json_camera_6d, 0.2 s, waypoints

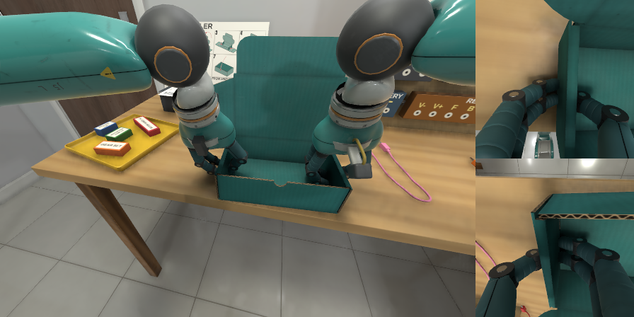R 182 36 345, 19 64 74, -98 4 22, 6, tips 0 -12 144, 12 11 145, -12 10 146. L -35 19 375, 13 56 82, 98 4 -19, 4, tips 0 20 144, 12 0 145, -12 0 145. Base. Head 12 38. Camera 271, 0 -79 -62
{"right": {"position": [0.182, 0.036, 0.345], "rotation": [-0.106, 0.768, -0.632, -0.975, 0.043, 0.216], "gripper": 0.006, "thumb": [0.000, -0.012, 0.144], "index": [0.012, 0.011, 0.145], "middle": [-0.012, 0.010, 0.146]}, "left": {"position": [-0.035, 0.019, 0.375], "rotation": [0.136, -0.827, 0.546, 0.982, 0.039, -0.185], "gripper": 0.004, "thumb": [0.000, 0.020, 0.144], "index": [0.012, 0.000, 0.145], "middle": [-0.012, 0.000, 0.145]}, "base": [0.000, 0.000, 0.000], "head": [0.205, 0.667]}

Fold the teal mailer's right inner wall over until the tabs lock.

{"right": {"position": [0.183, 0.037, 0.346], "rotation": [-0.107, 0.767, -0.633, -0.975, 0.044, 0.218], "gripper": 0.000, "thumb": [0.000, -0.010, 0.143], "index": [0.012, 0.010, 0.145], "middle": [-0.012, 0.009, 0.146]}, "left": {"position": [-0.034, 0.021, 0.376], "rotation": [0.135, -0.825, 0.549, 0.982, 0.038, -0.185], "gripper": 0.000, "thumb": [0.000, 0.018, 0.143], "index": [0.012, 0.001, 0.145], "middle": [-0.012, 0.003, 0.144]}, "base": [0.000, 0.000, 0.000], "head": [0.205, 0.667]}
